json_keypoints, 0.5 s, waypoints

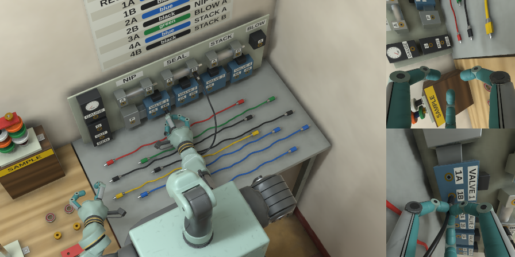R 643 -212 71, 99 -10 -14, 4 -62 79, 2, tips 0 -12 135, 5 3 130, -8 5 133. L 464 163 139, 87 -24 -42, -48 -23 -85, 41, tips 0 29 132, 25 -14 133, -25 -14 133. Base. Camera -334 193 1761, 45 -23 -86, -47 -89 -1
{"right": {"points": [524.3, -199.8, 87.8, 642.1, -205.4, 62.9, 643.0, -219.0, 80.1], "thumb": [0.0, -11.8, 134.7], "index": [4.7, 3.4, 130.3], "middle": [-8.1, 4.6, 133.3]}, "left": {"points": [359.5, 192.1, 189.9, 449.7, 156.3, 113.0, 478.9, 170.4, 165.0], "thumb": [0.0, 28.5, 132.3], "index": [25.2, -14.1, 132.9], "middle": [-24.9, -14.2, 132.8]}, "base": [0.0, 0.0, 0.000]}

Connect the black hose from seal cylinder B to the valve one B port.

{"right": {"points": [525.3, -199.4, 87.8, 643.2, -205.8, 63.7, 644.0, -218.1, 79.4], "thumb": [0.0, -4.3, 129.3], "index": [1.6, 1.0, 128.7], "middle": [-1.0, 1.1, 128.5]}, "left": {"points": [359.8, 192.1, 189.9, 449.9, 156.3, 112.7, 479.2, 170.4, 165.1], "thumb": [0.0, 29.3, 132.4], "index": [25.7, -14.4, 132.8], "middle": [-25.1, -14.0, 132.9]}, "base": [-0.1, 0.2, 0.000]}
